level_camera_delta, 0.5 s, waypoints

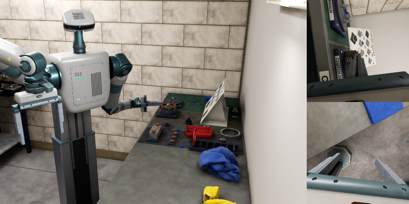R -395 465 933, 0 100 0, -75 0 -66, 128. L 68 804 2186, 100 -2 2, -2 -100 2, 3. Base. Camera 880, 0 34 94, 100 -1 0

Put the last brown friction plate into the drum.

R500500500500500500500 L502510499503500504498
